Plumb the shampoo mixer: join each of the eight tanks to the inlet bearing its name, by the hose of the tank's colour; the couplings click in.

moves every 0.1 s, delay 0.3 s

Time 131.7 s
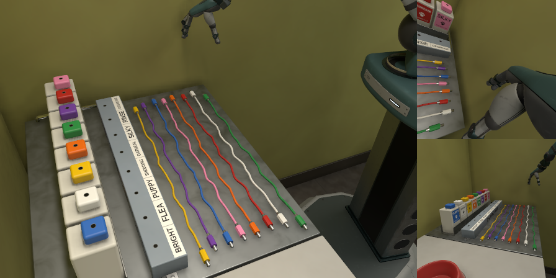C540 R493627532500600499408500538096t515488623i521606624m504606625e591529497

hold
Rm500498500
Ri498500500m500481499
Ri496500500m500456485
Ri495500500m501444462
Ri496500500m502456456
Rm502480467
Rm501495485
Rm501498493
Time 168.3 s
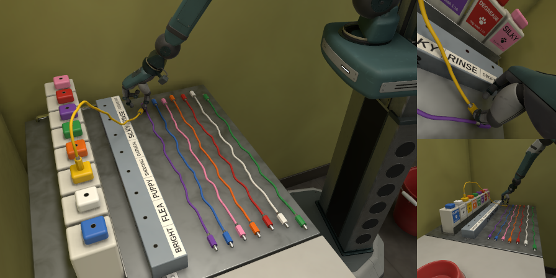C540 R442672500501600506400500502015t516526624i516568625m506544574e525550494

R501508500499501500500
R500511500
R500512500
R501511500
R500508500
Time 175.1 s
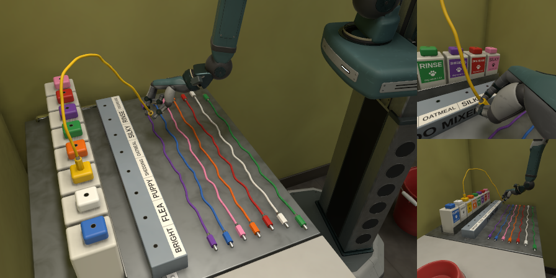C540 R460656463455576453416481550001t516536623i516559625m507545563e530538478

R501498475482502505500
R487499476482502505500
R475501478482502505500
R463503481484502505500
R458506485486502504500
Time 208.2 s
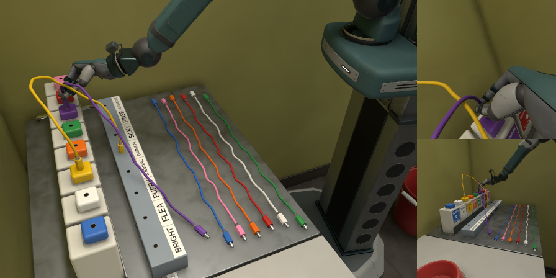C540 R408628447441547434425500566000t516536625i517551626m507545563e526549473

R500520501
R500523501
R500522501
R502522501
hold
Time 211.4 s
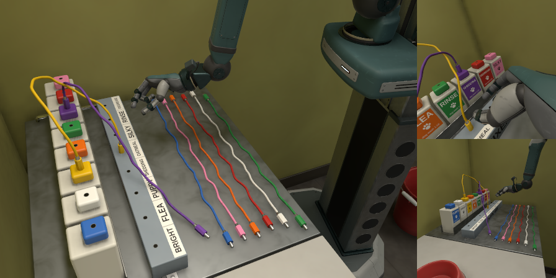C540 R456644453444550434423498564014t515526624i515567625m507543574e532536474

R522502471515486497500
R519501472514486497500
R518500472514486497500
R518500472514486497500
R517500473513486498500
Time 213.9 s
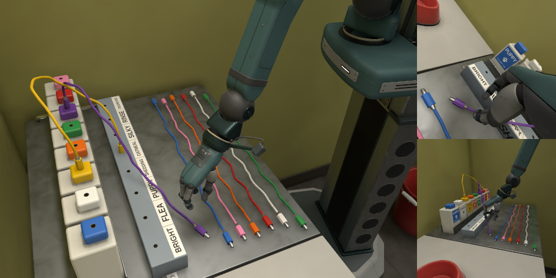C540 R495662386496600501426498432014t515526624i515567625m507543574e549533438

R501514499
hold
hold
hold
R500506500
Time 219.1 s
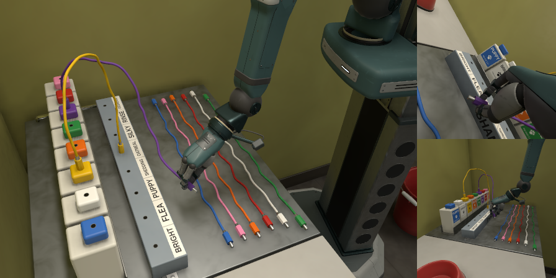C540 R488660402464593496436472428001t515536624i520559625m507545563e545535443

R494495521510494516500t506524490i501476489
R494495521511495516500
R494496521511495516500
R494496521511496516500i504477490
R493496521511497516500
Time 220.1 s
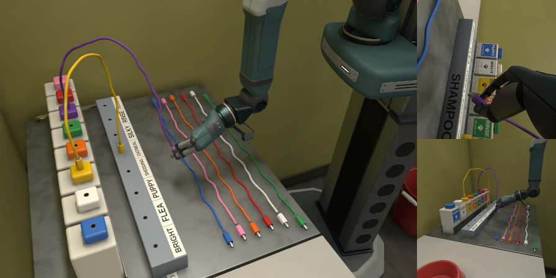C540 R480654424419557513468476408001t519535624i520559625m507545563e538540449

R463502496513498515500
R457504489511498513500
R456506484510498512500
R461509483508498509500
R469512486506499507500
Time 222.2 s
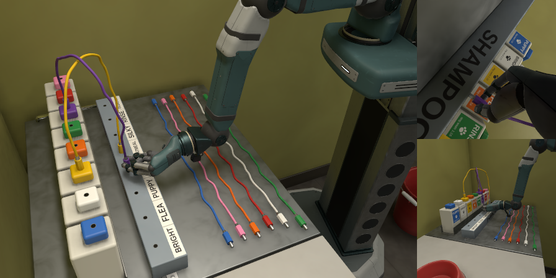C540 R449661419403514520479498402001t518536624i518559625m507545563e529566448

Rt504523491i502476489
hold
hold
hold
hold
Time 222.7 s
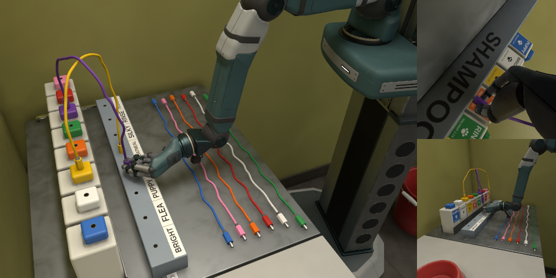C540 R449663419403514520479498402001t517535624i517559625m507545563e529568448

hold
hold
hold
hold
R499499499502500498500
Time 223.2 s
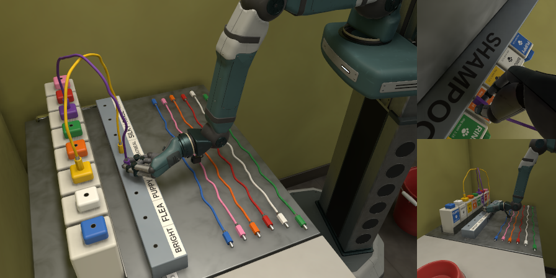C540 R449663419403514520479498402002t517535624i516558625m507545563e529568448

R499499498505499495500
R500501498
R501504499
R500506500
R500507500
R500508500
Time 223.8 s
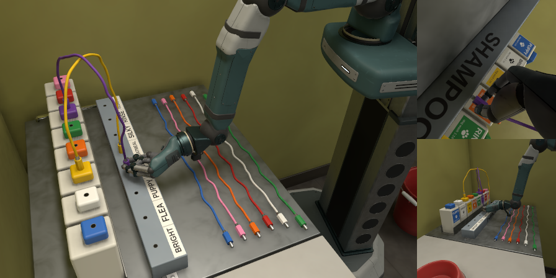C540 R449663419404517520480503402002t517535624i516558625m507545563e530565448

R501509500
R501510501t507524490i504477490
R501511501
hold
hold
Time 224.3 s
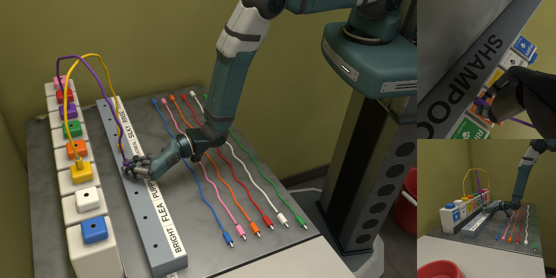C540 R449664418403516520480503402001t514535624i516559625m507545563e529567448

R501502501t510524490i502477489
R501498501
R501497501
hold
R500498500500500500500
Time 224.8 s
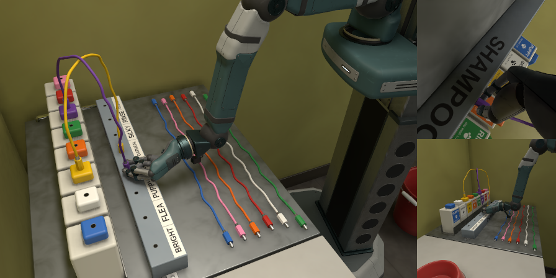C540 R449665418403516520480503402001t513536624i518559625m507545563e529567448

R499499500t508525490i504478491
Rt506519493i503483493
Rt502507498i501494498
Rt500499500i500501500
Rt500497500i500503500
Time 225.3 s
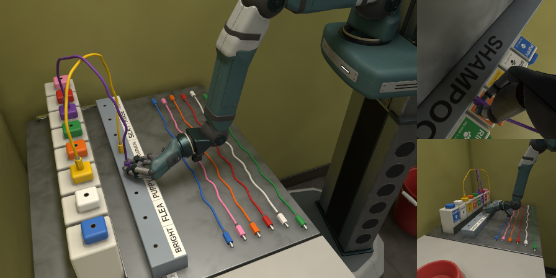C540 R449664419404517520480503402002t516535624i516558625m507545563e529566448

Rt500496500i500504500
hold
Rt500497500m500500501
Ri499501500m500499505
R500499500500500499500i499501500m500498507
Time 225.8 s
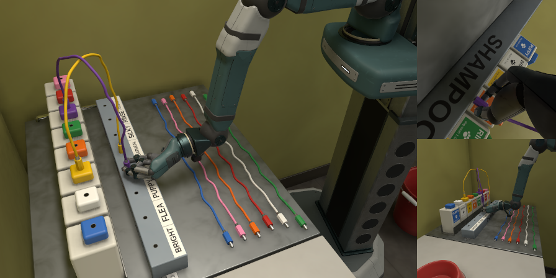C540 R449664419404517520480503402007t516531624i516561625m507545563e529566448

R500496500498501494500i499501500m499499508
R499492501496502489500i500501500
R499489501495503487500m499501504
R499488501495503486500m500500502
R498489501495504486500m500500502
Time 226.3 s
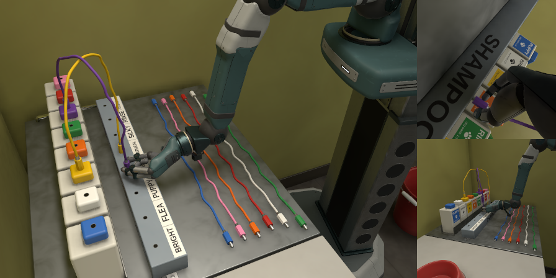C540 R449663419405523521479503402010t515529624i515564625m507543570e530564448

R498489501495504487500m500500502
R499493500497503491500
hold
hold
hold
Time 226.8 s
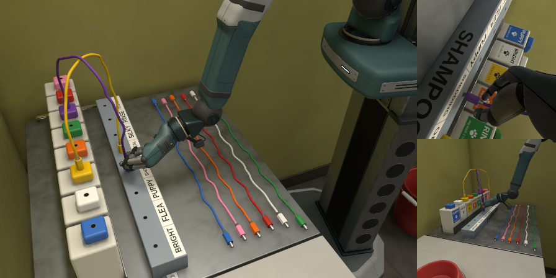C540 R449659419414545523474500404010t515529624i516565625m506543574e532551450

R499500500t500505500i500496500
R498500500
hold
Rt500504500i500496500
Rt499504500i500496500
Ri500496500
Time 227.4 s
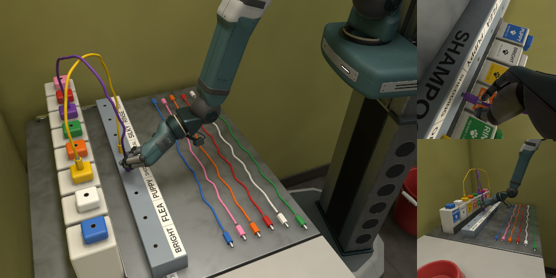C540 R448658419415547523473500404006t515532624i516562625m506543574e532550451

Rt500504500i501496500
Rt500504500i500496500
R501501501t500504500i500496500
R501502501t500505500i500499500
R501503501t501506498i501494498
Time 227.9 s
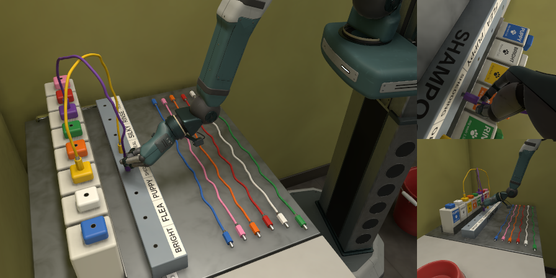C540 R448658419415547524473500404000t515537624i516557625m506543574e532550451

R501504500t502513495i503485495m500500497
R500504500t503520492i504477491
Rt504525489i505473488m500500497
Rt504525489i505473487m500500497
Rm500500497
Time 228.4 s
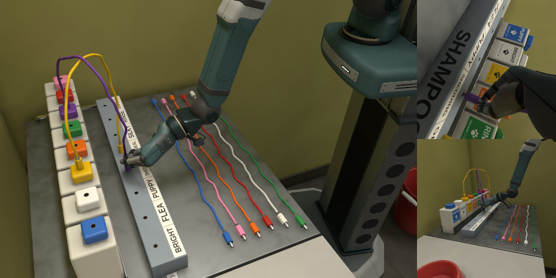C540 R449659419415547523473500404000t514540624i516556626m506543574e532550451

Rm500500497
R501503501m500500497
Rm500500497
R500505502m500500497
R500506503m500500497
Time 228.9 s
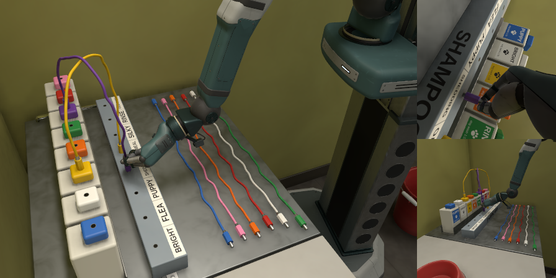C540 R448659419415547523473500404000t514541624i516555626m506544569e532551451

R500508503m500500497
R500510502m500501498
R501513501m500501498
R501516501
R501519501
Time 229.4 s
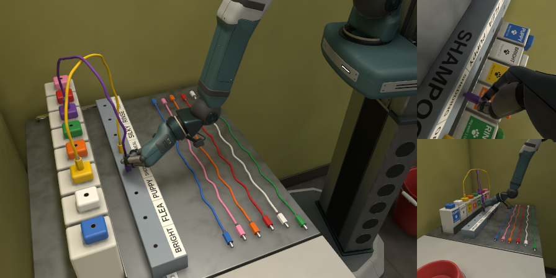C540 R448659420415546524473499404000t514541624i516555626m506544564e532551451

R501521502
R502524503
R503523502
R503523502
R503521502t507523490
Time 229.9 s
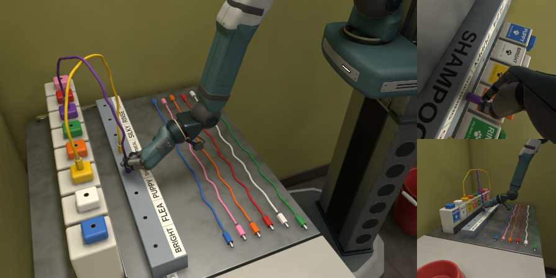C540 R448661419414545523473498404000t512543623i516554626m506545563e531554450

R504508503
R505495503
R505492503
R505495502
hold
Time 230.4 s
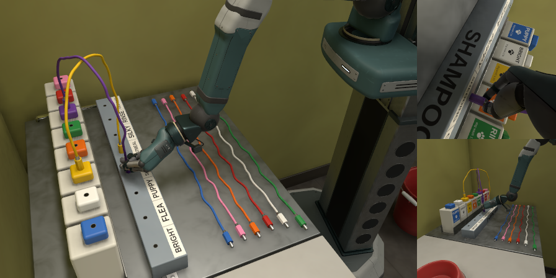C540 R447663419414546523473498404000t506547621i516555626m506545563e531555450

hold
hold
R504497500t506515493i504478490m500500501
Rt505501499i502492496m500499505
R504496500t504485502i499508500m500499510
R506495499t502480502i498515500m500500507
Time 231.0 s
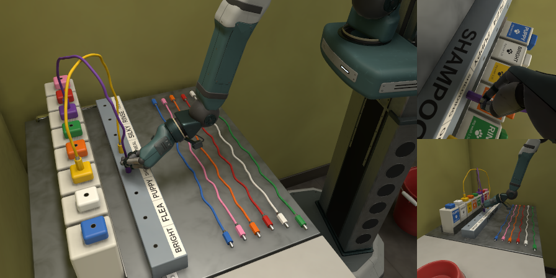C540 R448661420415547524473500404000t511548622i516553625m506545563e531552451

R512494497500499500500t502480502i498516500m500500503
R517495495500498500500t500488501m500500502
R525495492498498498500t500496500i499504500m500500502
R533493489496498495500i500499500
R536491487493500490500m500500502
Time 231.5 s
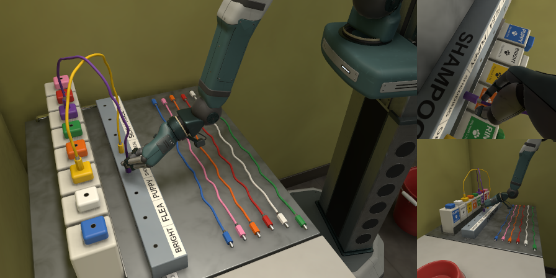C540 R450659419415547523474500404009t515530624i515564625m506544571e532550450

R536491486490502486500
R532492486489504484500
R528494487489505484500
R525494487489506484500
R525495487490507483500
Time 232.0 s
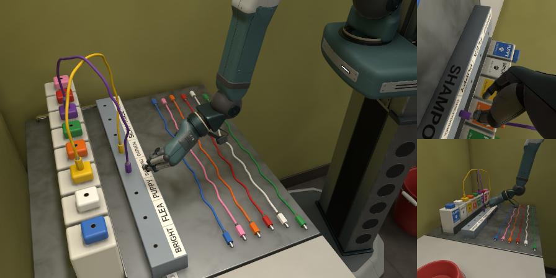C540 R466656414421559518474494404015t515526624i515567625m506544573e538540447

R525495487491507483500
R525495487491508483500
R525495487491508483500
R524496486492509483500
R522498485493509484500
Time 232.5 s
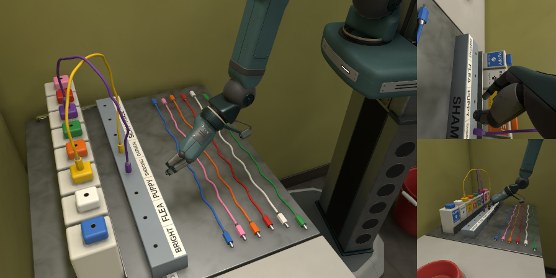C540 R481654407443581513461487409015t515526624i515567625m506544574e545531446

R520500485493510484500
R518501483494510484500
R516502482494511484500
R514505481495512484500
R512507481495512484500
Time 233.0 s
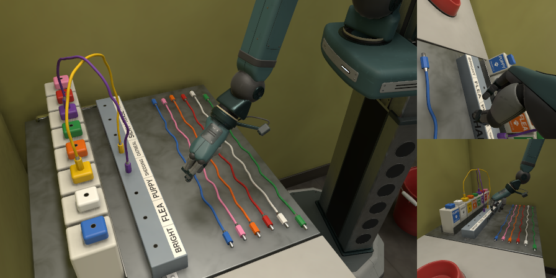C540 R493653400471595507443489419015t515526624i515567625m506544574e551525444

R511507480496512485500
R511507480497513485500
R512507480497514485500
R512508481498514486500
R512509480498514486500
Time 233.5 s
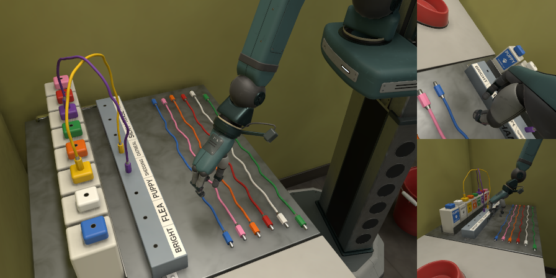C540 R501656391499600502426501433015t515526624i515567625m506544574e553526440

R511513481499514487500
R510520482500513489500
R508528486500511491500
R505529492500507495500
R502524497
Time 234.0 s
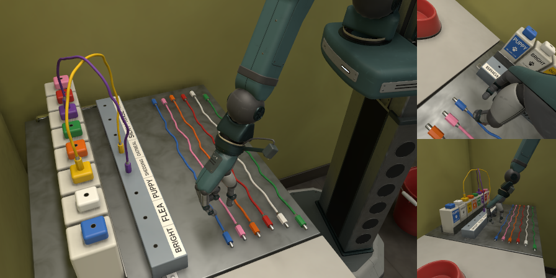C540 R508661381524597496414520453015t515526624i515567625m506544574e554532434

R501514500
R500505500500500500500
hold
hold
R500503501
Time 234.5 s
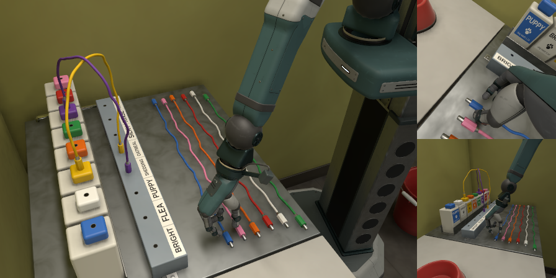C540 R511673377532594493411527462015t515526624i515567625m506544574e552542429

R500507501
R500511500
R500513500
R500511500
R500507500
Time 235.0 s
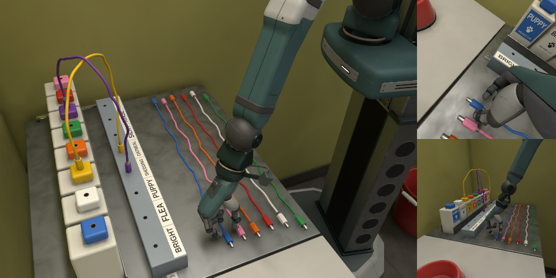C540 R511674377532594493412527462015t515526624i515567625m506544574e551543429

R500504500
hold
hold
Ri499502501
Rt500504500i500498501
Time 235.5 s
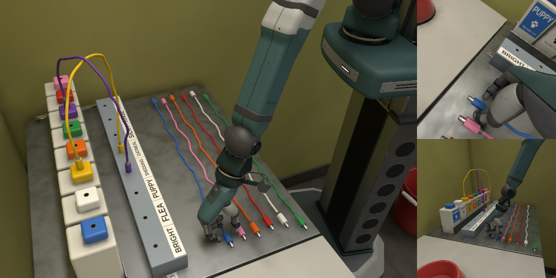C540 R511678377532594493411527462014t515526624i515566625m506544574e550546428

hold
R502503501t500504500i500496500
Rt500504500i500495500
R502503501500500500500t500504500i500496500
R503503501497500502500i500496500
R504504502494501505500t500499500i500501500
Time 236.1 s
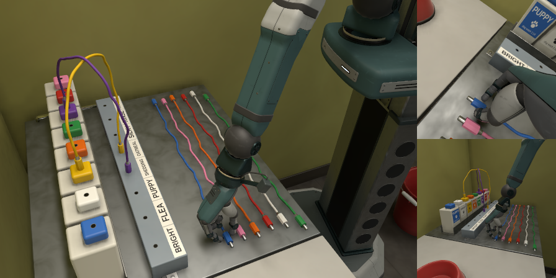C540 R511678377532594493411527462008t515530624i516562625m506544574e550546428

R505505503492501507500t500503499i500498499m500500499
R505506503492501507500t501505499i501497499m500500497
R505506503492501507500
R505507503493500507500i500498500m500500497
R506508503493500507500m500500497
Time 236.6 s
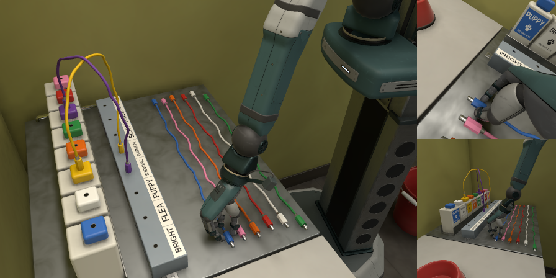C540 R511679377524596484409516461005t515531624i516558625m506544574e550546428

R506509503493500506500m500500497
Ri500497499m500500497
R503508501499500501500
R502504500
R502498500
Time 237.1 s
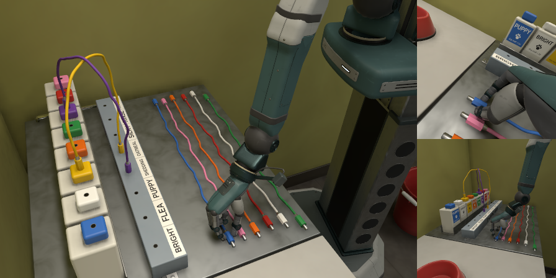C540 R512679378512595470408500461003t516533624i516559625m506544569e550547427

R501492500m500500499
R500488501t500503499
R500490501t500502499i500498499
Rt500503499
Rm500500501
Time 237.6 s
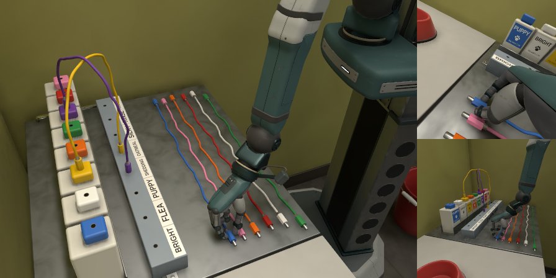C540 R513677377512595471408500461004t515533624i516559625m507544567e551546428

hold
hold
R500493500t501505499i501496499
R499486500t501508498i501492498m500500499
R497479500501498502500t501511497i502489497m500500497
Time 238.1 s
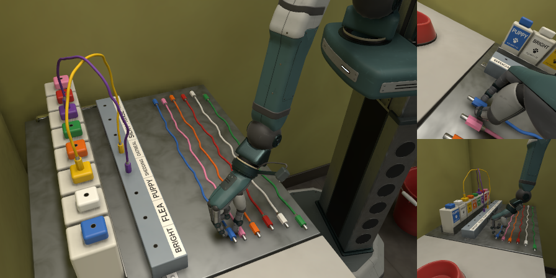C540 R513676378512595470408500461004t515532624i516559625m507544568e551544428

R495475500502495506500
R493475500503491509500m500500497
R492477501504489511500m500501498
R491479501504489513500m500501498
R491480501504488514500
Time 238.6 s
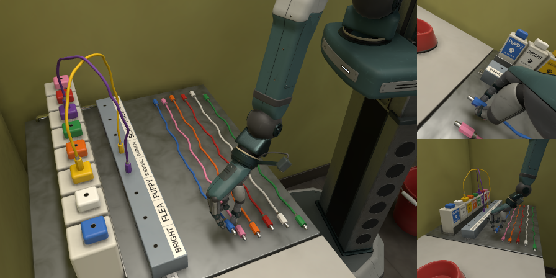C540 R511667378509596472410495456003t515533624i516558625m507544565e553538431

R491482501505488514500
R490482501505488514500
R490482502506489515500
R490482502506489515500
R491482501506489515500
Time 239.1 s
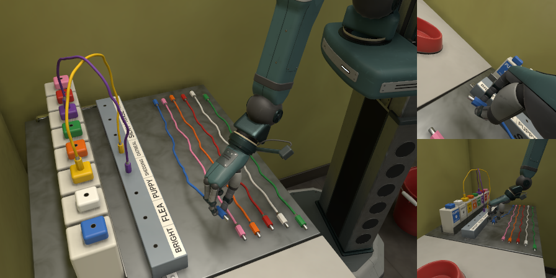C540 R506656378491598480424480438003t515533624i516558625m507545563e555531434

R491482501506490515500
R491482502506490515500
R491483502507491515500
R490483502507491515500
R490483502507491516500
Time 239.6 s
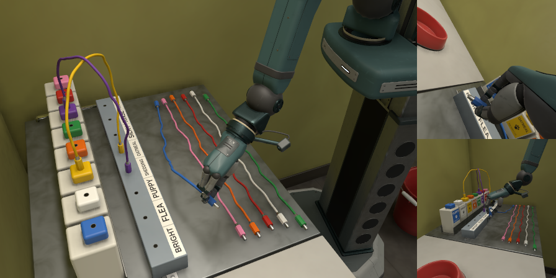C540 R500647379468594486444470423003t516533624i516558625m507545563e557526437

R490483502507491516500
R491483501507492516500
R491484502508492516500t502511497
R491484502508493516500
R490484502508493516500
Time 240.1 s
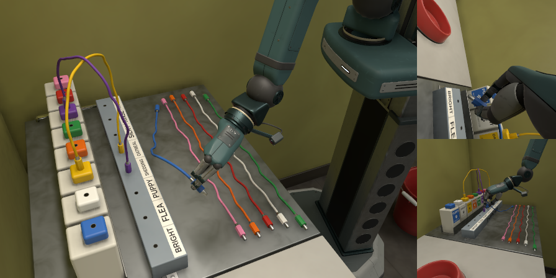C540 R494638380445583490467467412003t516533624i516558625m507545563e558523439

R490484502508494516500
R489484501508494517500
R487485499508494517500
R481487494508495517500
R475490488509495516500t499511497
